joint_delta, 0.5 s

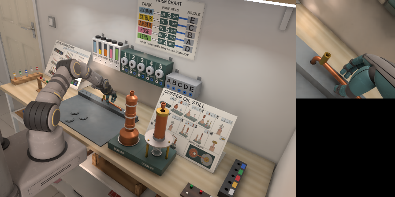R joints -32 64 -18 69 18 13 14, 634 220 819, 0 11 -99, 100 2 0, 25, tips 13 21 105, 20 58 105, 6 59 105. Torso joints 572. Base. Camera -289 -685 1590, 73 48 -49, 59 -80 9

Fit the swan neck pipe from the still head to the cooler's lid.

R501503501498500499500489t500506500i500496500m500495500 B500500500
